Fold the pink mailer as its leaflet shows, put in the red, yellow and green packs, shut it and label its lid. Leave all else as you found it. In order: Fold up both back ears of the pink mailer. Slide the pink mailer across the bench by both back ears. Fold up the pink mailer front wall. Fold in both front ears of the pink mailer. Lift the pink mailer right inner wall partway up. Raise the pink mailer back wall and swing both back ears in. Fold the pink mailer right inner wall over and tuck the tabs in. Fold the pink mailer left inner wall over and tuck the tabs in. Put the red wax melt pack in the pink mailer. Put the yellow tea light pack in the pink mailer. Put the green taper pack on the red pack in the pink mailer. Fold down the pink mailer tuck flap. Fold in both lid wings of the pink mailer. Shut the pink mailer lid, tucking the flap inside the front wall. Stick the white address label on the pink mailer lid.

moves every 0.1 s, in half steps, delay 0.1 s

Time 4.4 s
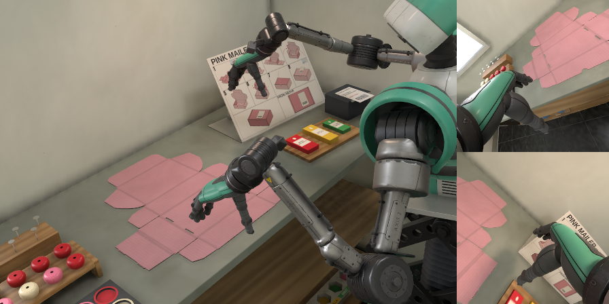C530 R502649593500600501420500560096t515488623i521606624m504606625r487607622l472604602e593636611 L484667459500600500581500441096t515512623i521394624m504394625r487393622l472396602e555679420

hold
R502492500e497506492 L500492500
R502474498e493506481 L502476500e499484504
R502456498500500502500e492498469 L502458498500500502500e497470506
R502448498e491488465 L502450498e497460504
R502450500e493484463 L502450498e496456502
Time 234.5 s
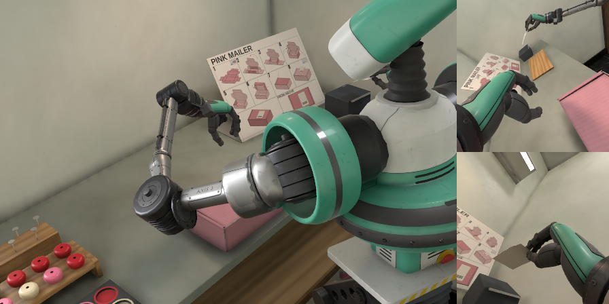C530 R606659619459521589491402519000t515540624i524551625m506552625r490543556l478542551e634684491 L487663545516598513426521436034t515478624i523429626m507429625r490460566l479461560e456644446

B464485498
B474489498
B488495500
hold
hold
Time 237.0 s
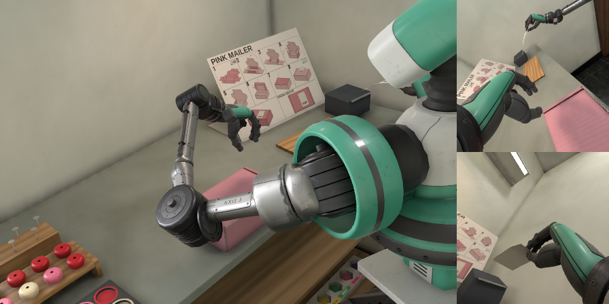C530 R618658609459520589492402518000t515540624i524551625m506552625r490543556l478542551e665677482 L499662535516598514426521437034t515478624i523429626m507429625r490460566l479461560e468644436

Re536474511
Re536468513
Re536464515
Re537460519
Re537456521
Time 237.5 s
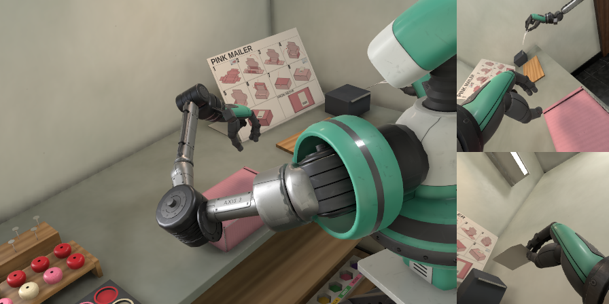C530 R618658609459520589492402518000t515540624i524551625m506552625r490543556l478542551e674669485 L499662535516598514426521437034t515478624i523429626m507429625r490460566l479461560e468644436

R500498500e536450526
Re534444528
Re532440530
R496500497e524444529 L498500496
R468502474e514470512 L475504475498496502500
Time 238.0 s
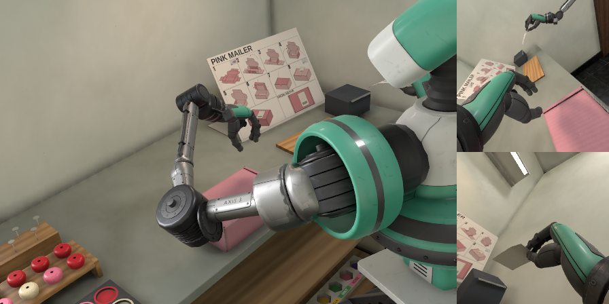C530 R618658608459520589492402518000t515540624i524551625m506552625r490543556l478542551e683656492 L499662535516598514426521437034t515478624i523429626m507429625r490460566l479461560e468644436

R436502446502498498500 L447506450497492504500
R416506426502496498500 L431510434495490505500
R411502423502496498500 L426510431493488505500
R414504426502496500500 L428510431493488505500
R414506428502496500500e480538484 L431510434493490507500
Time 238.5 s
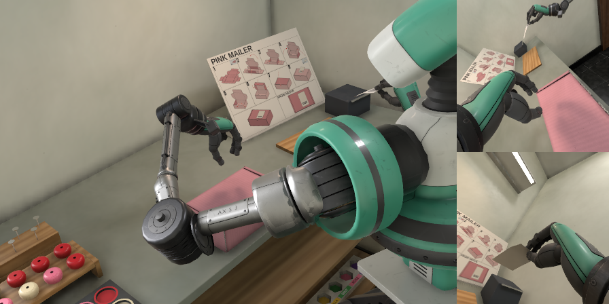C530 R600659593458520589490402517000t515540624i524551625m506552625r490543556l478542551e683656490 L484664521511599511430515430034t515478624i523429626m507429625r490460566l479461560e463642423

R414508428502496498500e476538487 L431510434493490507500
R414504426502496498500e470540484 L433510436493490505500
R414504426502496500500e463542483 L456506457496492502500
R414506426502494500500 L484502482
R414508428502494498500
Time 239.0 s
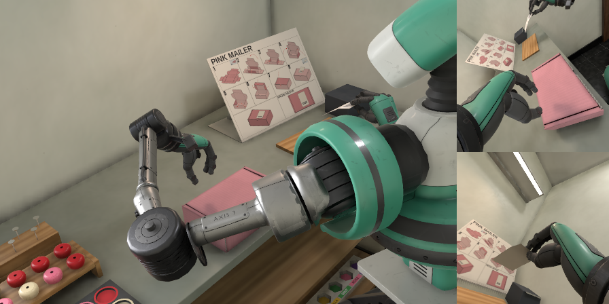C530 R578661574456519588489402515000t515540624i524551625m506552625r490543556l478542551e676667486 L469667506506600507436509424034t515478624i523429626m507429625r490460566l479461560e461635406

R414506428502496498500
R414506426502496500500 L500500502
R414504425504496499500
R414504425502496498500e443532483
R414506426502496498500
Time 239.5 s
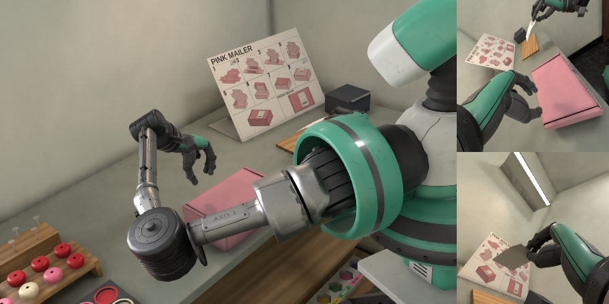C530 R555663554453517587487402513000t515540624i524551625m506552625r490543556l478542551e662679480 L469667506506600507436509424034t515478624i523429626m507429625r490460566l479461560e461635406

R416506428502494500500
R414506428502494500500
R414506426502496498500
R414506426502496498500
R416506426502496498500e433514482
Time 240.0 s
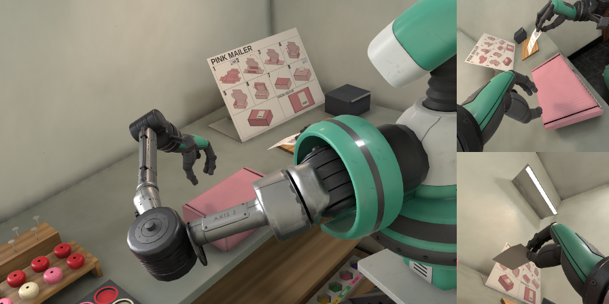C530 R533664535451517585486402511000t515540624i524551625m506552625r490543556l478542551e645686474 L469667506506600507436509424034t515478624i523429626m507429625r490460566l479461560e461635406

R416506426502496498500
R414506426502494500500
R414506426502494500500 L500498500
R418506430e430496487
R423508435502496498500e434490503
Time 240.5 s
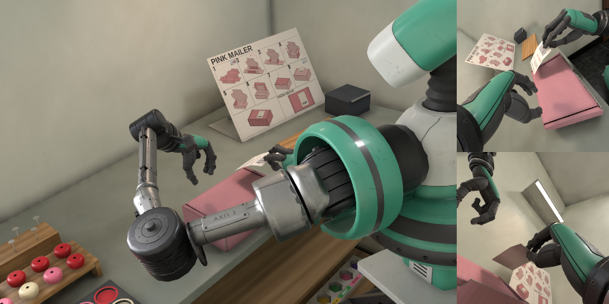C530 R511666516448516584484402509000t515540624i524551625m506552625r490543556l478542551e627688468 L469667506506600507436509424034t515478624i523429626m507429625r490460566l479461560e461635406

R443522453e452488520
R468536474e471490526
R489542491496498497500e489494526
R498540496493498495500e500498512
R504536498491500491500e506502499
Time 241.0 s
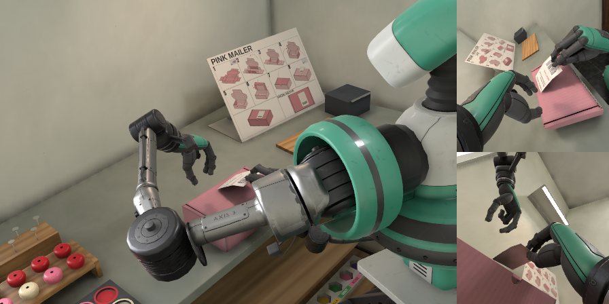C530 R500674507447517583482402509000t515540624i524551625m506552625r490543556l478542551e615686471 L469667507506600507436509424034t515478624i523429626m507429625r490460566l479461560e461635406

R503532496491500491500e509504489
R503518496493500493500
hold
hold
hold
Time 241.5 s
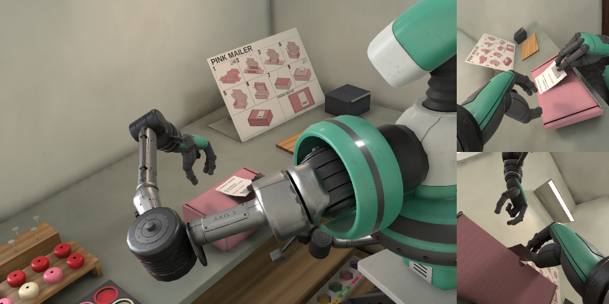C530 R501680506448524582477404514000t515540624i524552625m506552625r490543556l478542551e617686470 L469667506506600507436509424034t515478624i523429626m507429625r490460566l479461560e461635406

hold
hold
R500500502
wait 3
L536512515496504502500
L574524529493510507500
L594530538491512509500
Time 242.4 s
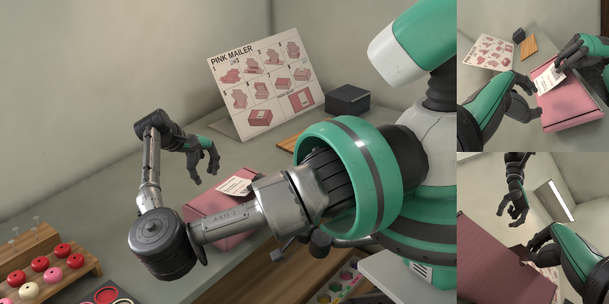C530 R501680506448524582477404514000t515540624i524552625m506552625r490543556l478542551e617686470 L471667507505600506435508424034t515478624i523429626m507429625r490460566l479461560e461636407

L588530537493510507500
L566538526495508505500
Rt502507498i498495499m500497499 L540546515
L517548506
L506544501
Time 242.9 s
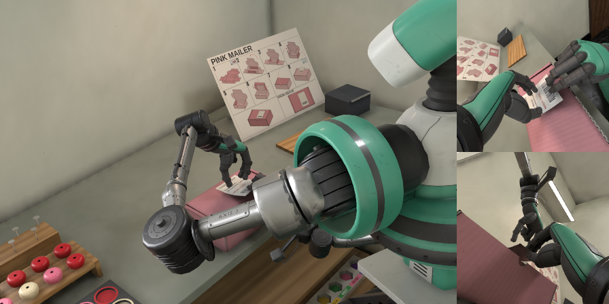C530 R501680506448524582477404514000t515540624i524552626m506552625r490543556l478542551e617686470 L490678515500600500429500430034t515478624i523429626m507429625r490460566l479461560e464644418

L500536500e501502494
L500528500
L498518498500500502500i500499500
hold
Rt500510497i500497499
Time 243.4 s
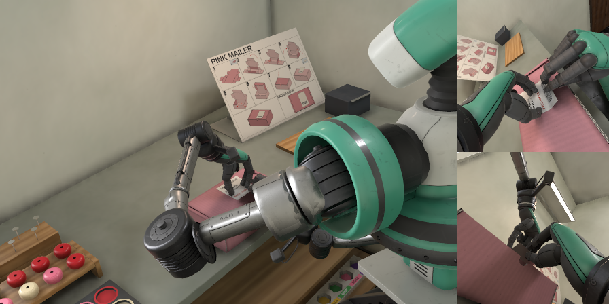C530 R501680507448525582477404514000t516538625i523551626m507552625r490543556l478542551e617686470 L491684515500600501429501430034t515478624i523430626m507429625r490460566l479461560e464645418

L498514498
Rt500508497m500499499 Li501498500
Rt500503499i499499500m500499500 Lt500499500
Rt500499500i499500500m500501500
Rt500499500i499501500 Li500498500
Rt500499500i500505501m500503500 Lm499500501
Rt500499499i500505500m500503500
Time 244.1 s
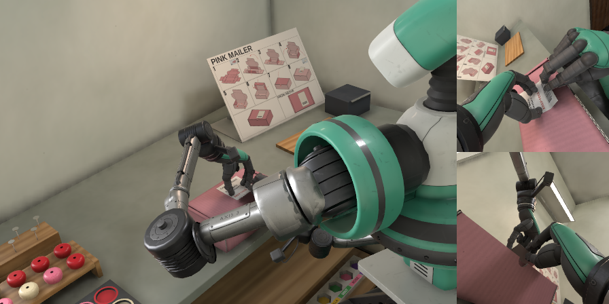C530 R501680506448524582477404514001t516536625i523550626m507552625r490543556l478542551e617686470 L491684515500600501429501430034t515478624i524429625m507429625r490460566l479461560e464645418

Rt500496499i501510500m500507500r500499501l500499501
Rt499494499i500508499m500507500r500500503l500500503 Lt501499500
Ri501509499r500499504l500499503 Lm500499502
Ri501505500r500498507l501498506
R500500500t499497500
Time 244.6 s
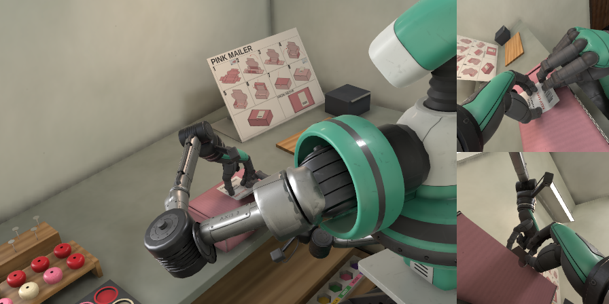C530 R501679506448524582477404514014t516530624i523559625m507561625r490542559l478541554e617686470 L491684515500600501429501430035t515478624i524428625m506429625r490460566l479461560e464645418

R503496494502500502500r500499505l500500503 Li500501500
R508492487t498498500r500500502l500500502 Lt501498500
R513490478502500502500r500500502
R520488467t498503499r500500501
R527486456498500498500t498506499
